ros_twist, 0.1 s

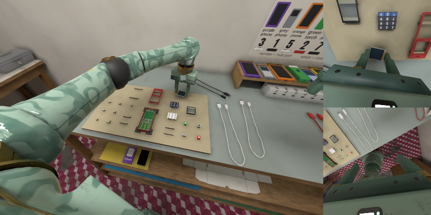R 471 -190 297, 0 0 -100, 0 -100 0, 110. L 646 175 38, 0 0 -100, -3 100 0, 44. Base. Head 28 47. Camera 173 37 438, 60 32 -73, 47 -88 0

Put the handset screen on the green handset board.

right_twist: {linear: {x: 0.000, y: 0.000, z: 0.000}, angular: {x: 0.00, y: 0.00, z: 0.00}}
right_gripper: {position: 0.110}
left_twist: {linear: {x: -0.081, y: 0.028, z: 0.027}, angular: {x: 0.00, y: -0.02, z: 0.67}}
left_gripper: {position: 0.043}
cmd_vel: {linear: {x: 0.000, y: 0.000}, angular: {z: 0.00}}
head: {pan: 0.00, tilt: 0.00}
